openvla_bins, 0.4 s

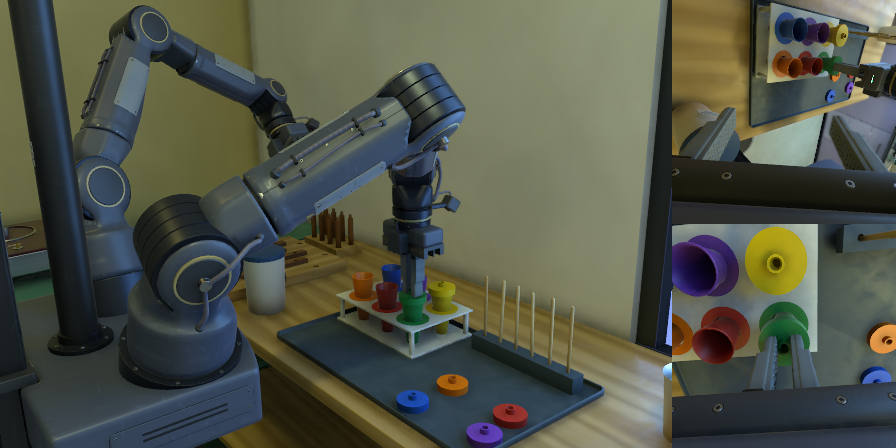R 138 115 1239, 3 96 28, 58 21 -79, 12. L -59 -82 1436, 41 86 -29, 42 -46 -78, 91. Base. Camera 1380, -4 -96 -28

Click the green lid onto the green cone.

128 130 129 128 128 128 70 128 128 128 128 128 128 211 128 128 128
